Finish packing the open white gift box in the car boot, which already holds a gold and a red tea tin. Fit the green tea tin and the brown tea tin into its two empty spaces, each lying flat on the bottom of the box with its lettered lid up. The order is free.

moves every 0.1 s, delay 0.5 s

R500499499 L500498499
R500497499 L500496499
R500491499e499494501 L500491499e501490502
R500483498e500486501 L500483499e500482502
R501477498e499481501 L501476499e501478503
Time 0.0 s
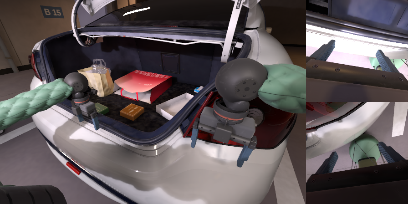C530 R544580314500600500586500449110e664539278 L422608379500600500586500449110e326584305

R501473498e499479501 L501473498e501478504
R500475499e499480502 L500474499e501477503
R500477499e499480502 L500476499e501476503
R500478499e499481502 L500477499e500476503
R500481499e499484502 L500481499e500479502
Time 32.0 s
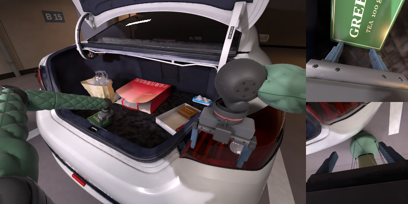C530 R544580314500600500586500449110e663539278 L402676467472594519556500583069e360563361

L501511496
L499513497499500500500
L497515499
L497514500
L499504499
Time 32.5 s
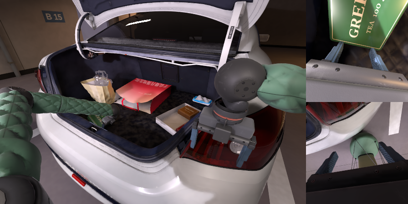C530 R544580314500600500586500449110e663539278 L406678464456585530556500583069e363565363

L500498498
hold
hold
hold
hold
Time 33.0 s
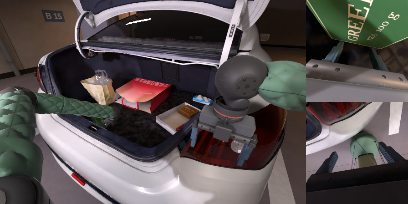C530 R544579313500600500586500449110e663538277 L406684462456585529556501583070e365566364

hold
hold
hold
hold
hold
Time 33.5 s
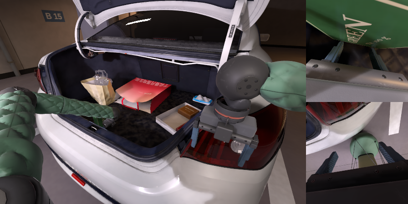C530 R544579313500600500586500449110e663538277 L407684463456585529556500583070e364566364

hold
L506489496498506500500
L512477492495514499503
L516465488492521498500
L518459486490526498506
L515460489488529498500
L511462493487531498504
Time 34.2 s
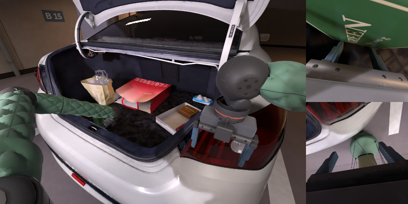C530 R544579313500600500586500449110e663538277 L407683462456585529557501582070e364565363

L508463495487531497500
L507464495487531497503
L506462495487532498500
L504463496487533498503e499493499
L492470504487532498500e502494503
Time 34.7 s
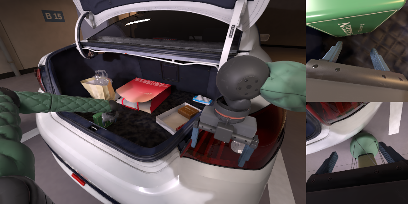C530 R544579313500600500586500449110e663538277 L415665457473592530588510547080e352561353

Re499504502 L478478513488531498500e507495508
L469487521489529498500
L467492523490525498500
L470500519493517499500
L479505513497509500503
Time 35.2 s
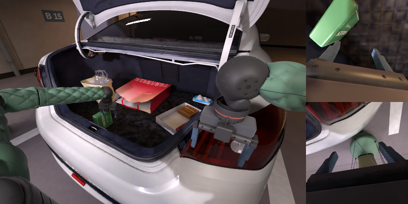C530 R544580313500600500586500449110e663539277 L418646455492598517599510486086e348560348

L488505506499504500500
hold
hold
hold
hold
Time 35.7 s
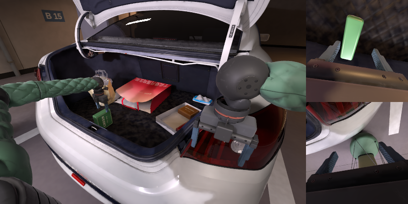C530 R544579313500600500586500449110e664538277 L402642466500600501584500445086e352558352

hold
L500511499500500501491
L499522499500500501473
L500523499
L500517499
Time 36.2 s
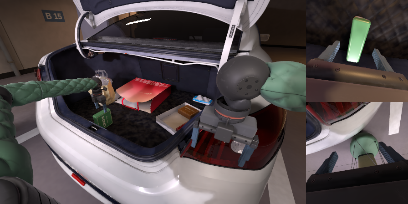C530 R544579313500600500586500449110e664538277 L400644467500600500583500444089e353558353

L500508499
hold
hold
L500498499500500500460
L500498499500500500460
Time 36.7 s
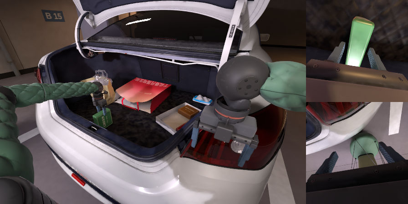C530 R544579313500600500586500449110e664538277 L400654467499600500583500443062e355560355

L500498499500500500460
L500498499501499500460
L500498498501500500490
L500498498500500500490
L500496499500500500490e506498507
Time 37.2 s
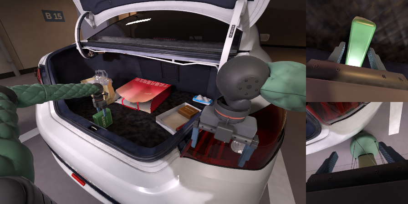C530 R544579313500600500586500449110e664538277 L400654467499600500582500443062e355560355

L503487499500499499500e504496505
L506474499e505496504
L509461499500498499500e503495502
L514453500500496499500e503493502
L527461501501492497500e509492509
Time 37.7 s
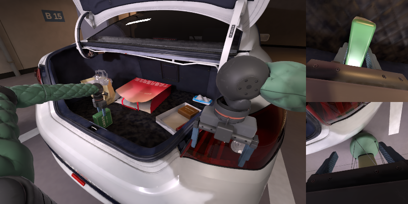C530 R544579313500600500586500449110e664539277 L400655467499600500583501444045e355560355

L541478502500488495500
L552488503500485494500
L554493503500484493500
L557493503501484493500
L557493503501483493500
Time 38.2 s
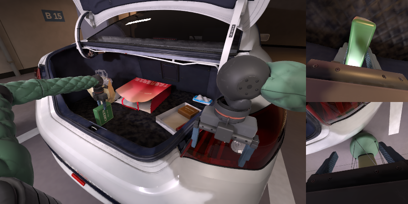C530 R544579313500600500586500449110e664538277 L407637468503600501587498450045e354556354

L558492503501483492500e525494521
L556494503500483492500
L554493503500484493500
L554494503501484493500
L544494503501487495500
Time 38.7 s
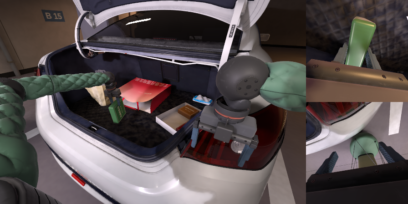C530 R544579313500600500586500449110e663538277 L436633470514599504597487478045e362555362

L534494502500490496500
L531494501500491496500e520497513
L531495501501491495500
L540494503501488495500
L550494504501485494500
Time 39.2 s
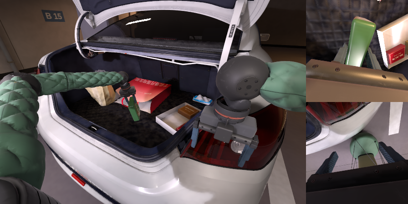C530 R544579313500600500586500449110e663538277 L464632472524596510597475507045e372553370

L555497504501486494500e535498520
L555501503500488494500e539499521
L555503503500490495500e542502521
L552506503501490496500e543504520
L553505503501490496500e545503519
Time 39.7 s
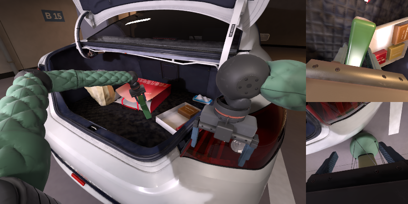C530 R544578313500600500586500449110e663538277 L483630474529594516591467524045e379551375

L554505503501491496500e547505518
L554506503501491496500e549507517
L553506503500491496500e550506515
L542503503500493497500
L531501501501495497500
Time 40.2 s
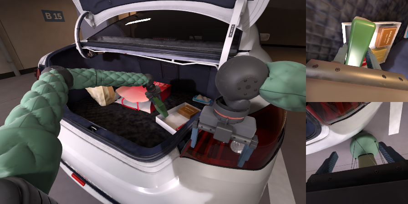C530 R544579313500600500586500449110e663538277 L512633477534591523580459543045e397550384

L515499500
hold
L500497498500500500500
L500497498
L501500499
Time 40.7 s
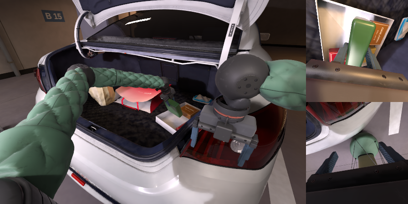C530 R543579313500600500586500449110e662538277 L539636479536589529570454555045e420550392

L504511502e516509504
L507523505501499499500e521516505
L508527506e523520505
L506528504e522523505
L505519502
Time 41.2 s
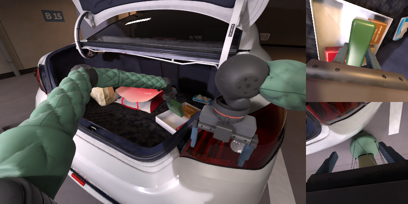C530 R543579313500600500586500449110e662538277 L541637480536589529569454556045e422551392

L501515500500500500540
L501506500500500500540
L501501499500500500540
L500498498501500500534
hold
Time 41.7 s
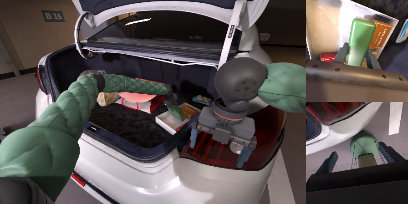C530 R543580313500600500586500449110e662538277 L544652482536588530568453556045e428557393

L500497499500500500500
L500499499
L497507496
L493515493
L491522492e505514501
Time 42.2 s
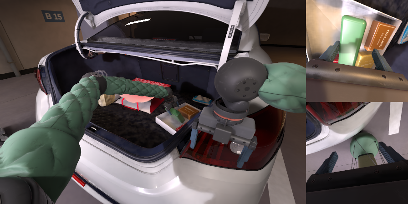C530 R543580313500600500586500449110e662538277 L544655483536588530568453556096e429560394

L492526492
L495528494
L497528496
L500525499
L501521500e518519502
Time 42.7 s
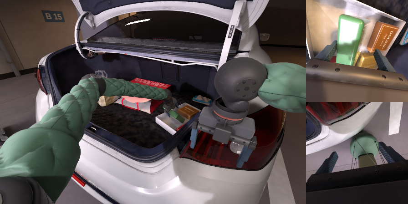C530 R543580313500600500586500449110e662539277 L542662481536588530568453556096e428563394

L501511499
L499501498
L496497496
L495495494
L493486493
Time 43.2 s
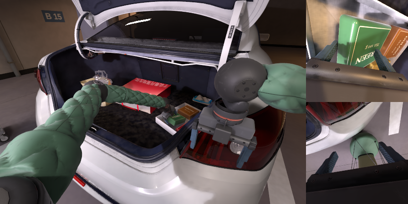C530 R543580313500600500586500449110e662539277 L540676480536588530568453556096e429570393

L491475492
L488464489e486485499
L486459487500500500514e481482497
L482457484e476481496
L477458480
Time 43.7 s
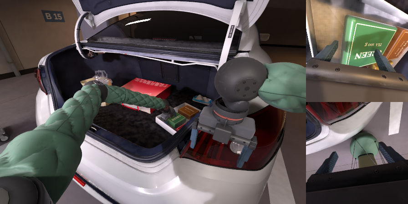C530 R543580313500600500586500449110e662538277 L539677478537588530568453556096e429570393

L475459479
L477465480
L482473484
L486480487e488493495
L493489492e498495499
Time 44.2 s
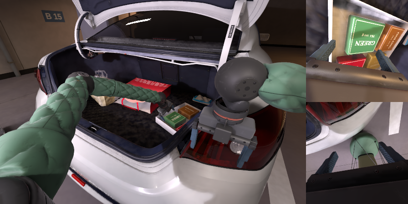C530 R543580313500600500586500449110e662539277 L531658472537588530568452556110e416559391

L498495497e504503502
Le506506503
hold
hold
hold
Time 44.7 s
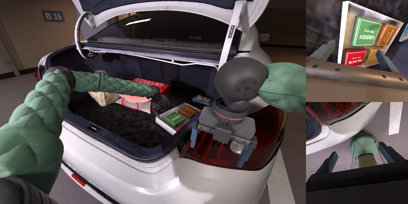C530 R543580313500600500586500449110e663539277 L521643463537588530568452556110e399550385

L500497499
hold
hold
hold
hold
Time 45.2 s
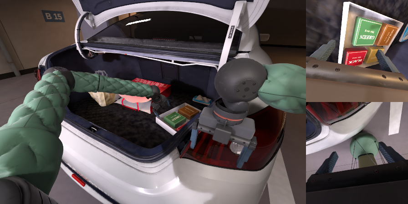C530 R543580313500600500586500449110e662539277 L521643463537588530568453556110e398551385

hold
hold
hold
hold
hold
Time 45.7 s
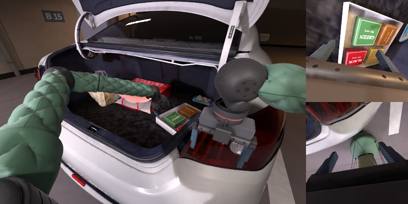C530 R543580313500600500586500449110e663539277 L521643463537588530568453556110e398551385

done
